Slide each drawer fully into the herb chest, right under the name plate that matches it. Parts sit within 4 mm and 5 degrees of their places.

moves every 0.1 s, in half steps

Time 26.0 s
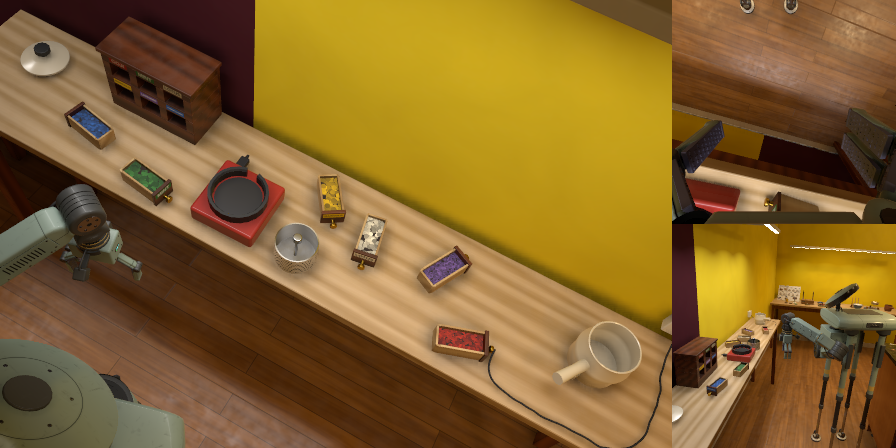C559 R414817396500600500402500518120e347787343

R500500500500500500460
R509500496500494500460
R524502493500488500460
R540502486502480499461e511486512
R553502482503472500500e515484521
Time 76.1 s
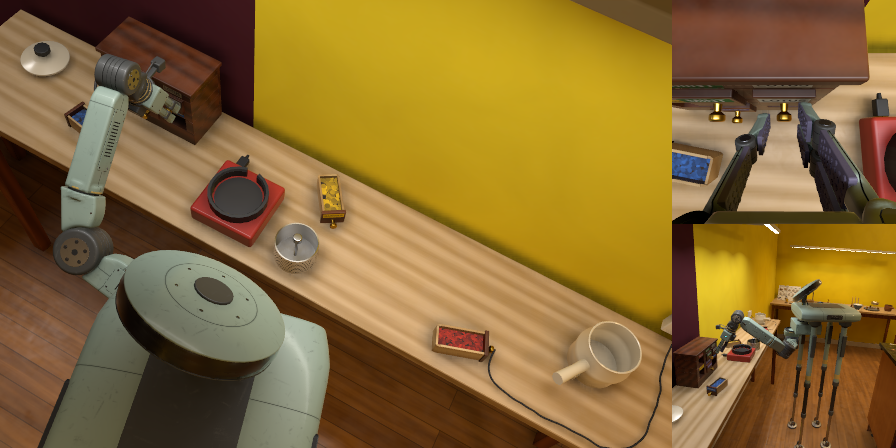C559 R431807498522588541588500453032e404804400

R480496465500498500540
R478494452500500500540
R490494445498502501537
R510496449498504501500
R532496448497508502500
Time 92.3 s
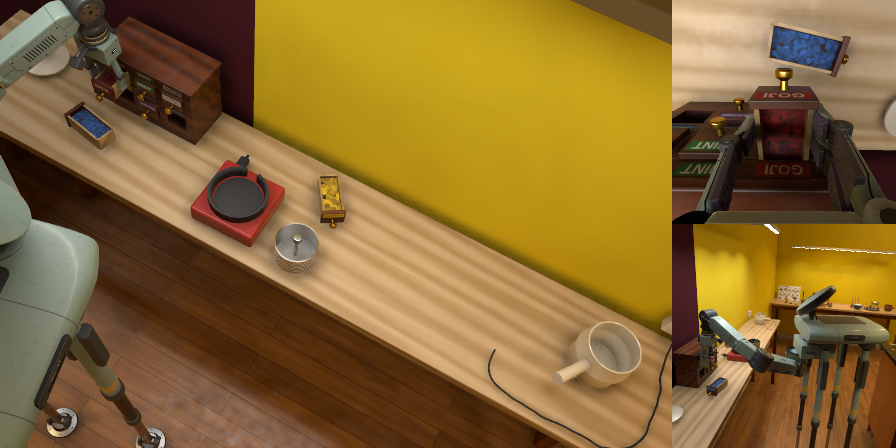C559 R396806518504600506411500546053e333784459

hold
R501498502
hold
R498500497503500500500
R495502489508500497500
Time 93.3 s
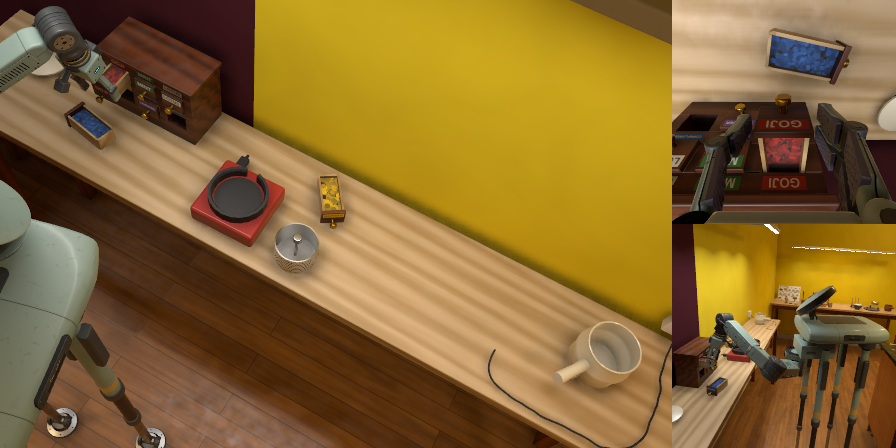C559 R392806509514595527412499547070e317790447

R479502461522500486500
R487500475516500491500
R493502487506500495460
R498502497
R499504498
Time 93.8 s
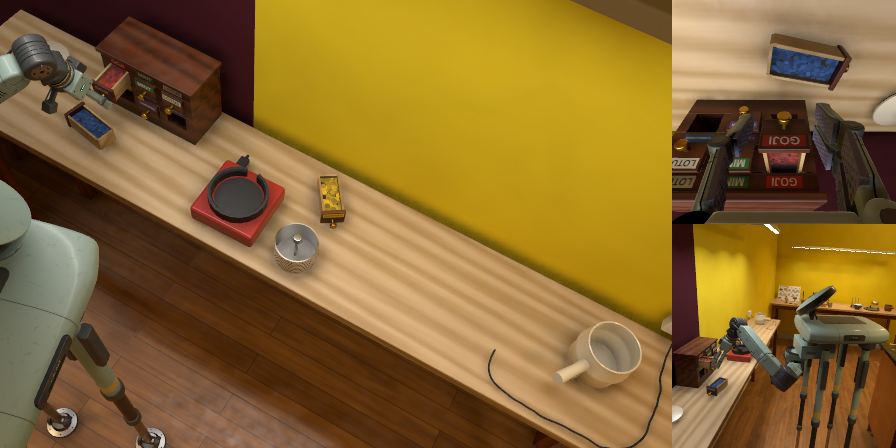C559 R389807503520590539412500547063e308796439

R499504498500500500500
R500506500
R502502506
R505500511
R512500521
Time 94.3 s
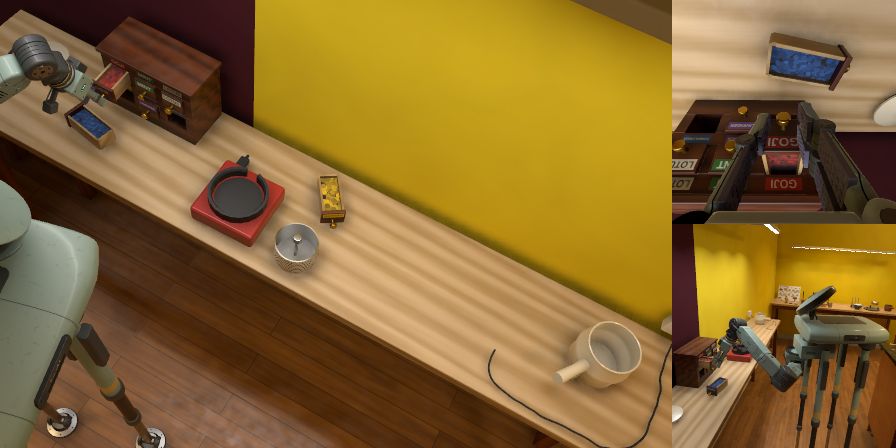C559 R389807504520590539412500547030e308796440

R518500532
R522498541
R523498545
R522498541
R519498533
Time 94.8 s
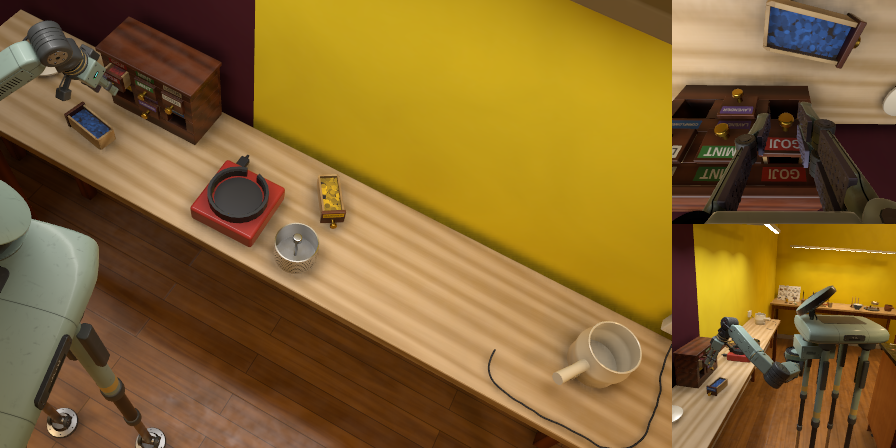C559 R394807513520590538412500547030e314794447

R513498525
R508500519
R504500509
R504500505
hold
hold
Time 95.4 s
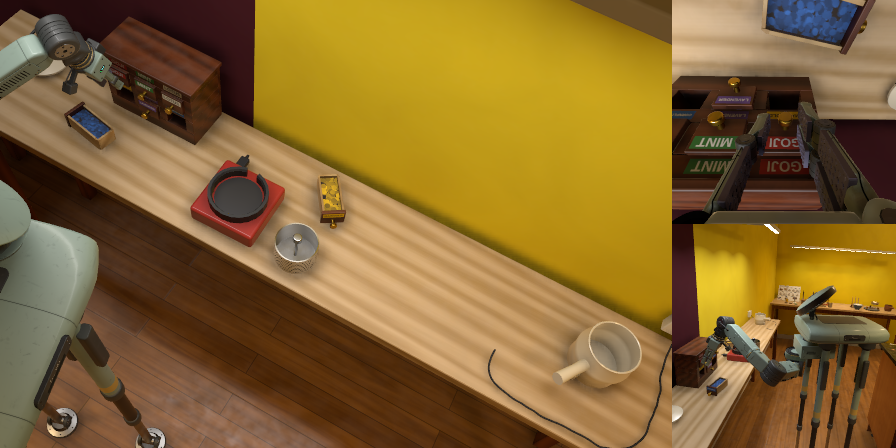C559 R396807517520590538411500546030e317793449

R496500495502502499540
R491498484502502499540
R483496466500500500540
R474494454500498500540
R473502456495490504534e478490466
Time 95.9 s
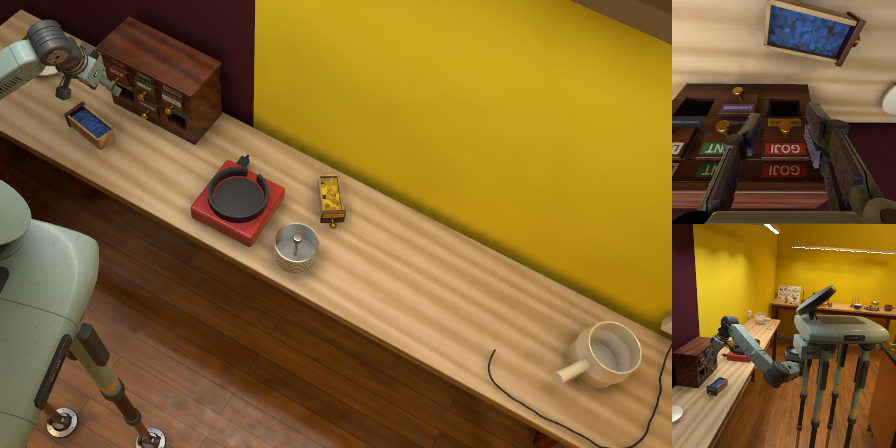C559 R393806511520590539411500546052e313794445

R474508464489480505500e488478474
R477514475483470507500e502470486
R476518480477462506500e510468493
R477522489475456506500
R480526492471452504500
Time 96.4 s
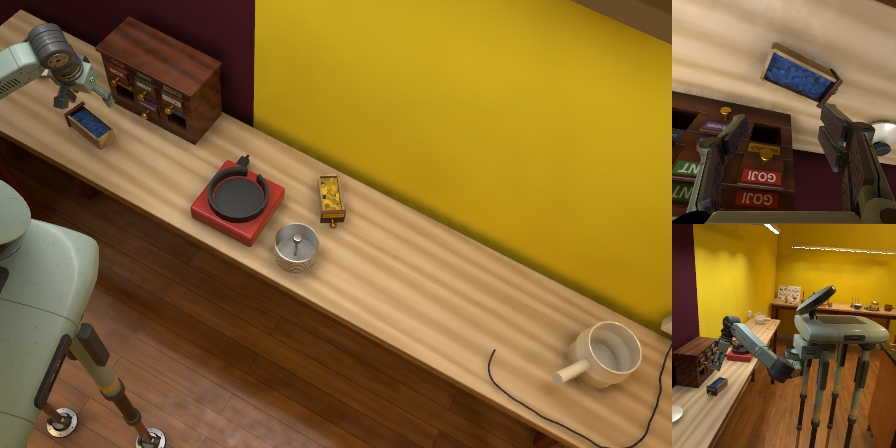C559 R386810505506596528402500519078e313787441

R480530497468448501500
R480530502467446499500
R482530506466446497500
R483532507465444493500
R483530510465446489500
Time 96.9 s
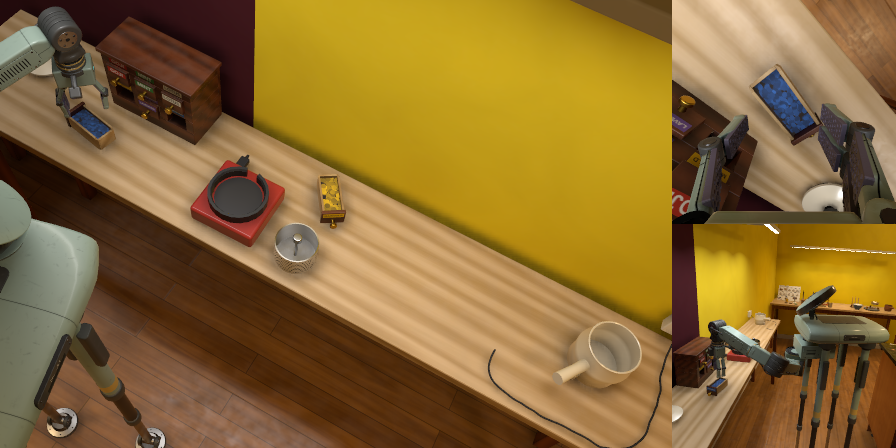C559 R381818505501600499405501470078e319784446

R485528513467450485500
R487524512470452482500
R488522514472456481500
R491516511475462479500e491526504
R494514512478466479500
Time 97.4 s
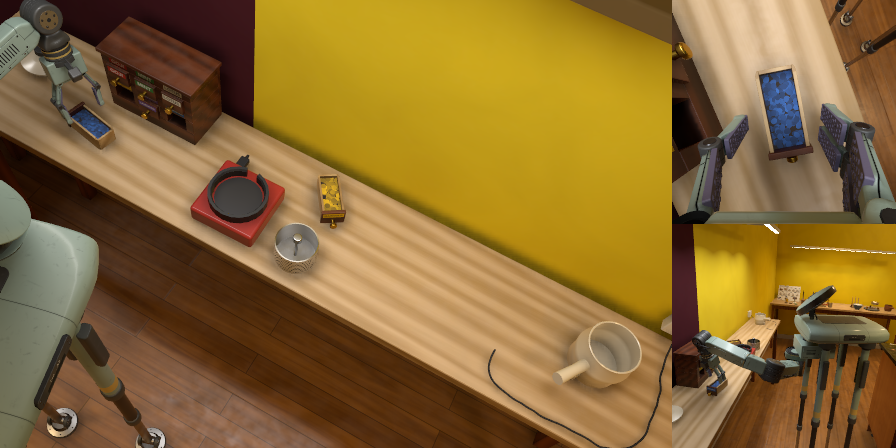C559 R378824508523594475426501433078e318791450

R496510508483474483500
R498508504488480487500
R500506500494488492500
hold
hold
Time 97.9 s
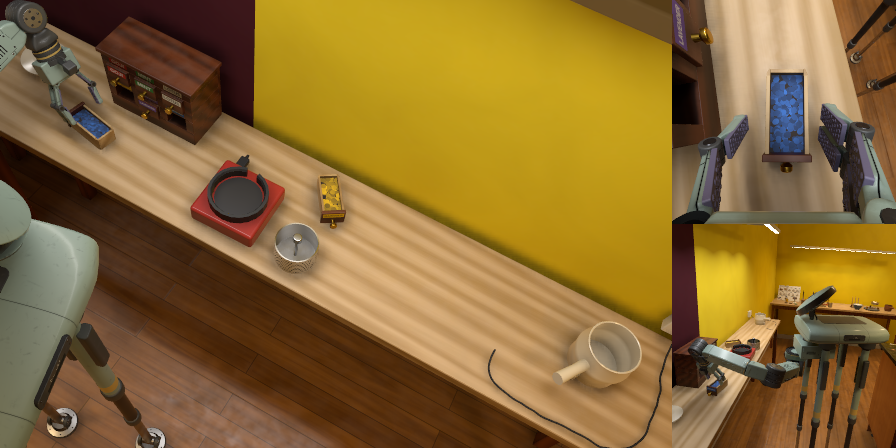C559 R378826509537588471437501422078e316795449

R499508496
R498520494498500501500
R496534495
R499542498500500500466
R500536500
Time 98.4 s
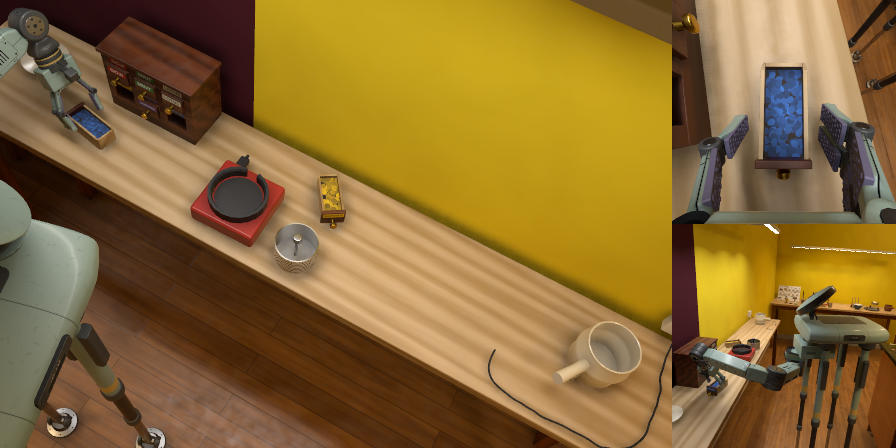C559 R377832508536588471437500422076e314798449

R500520500
R500508500
hold
hold
R500494500
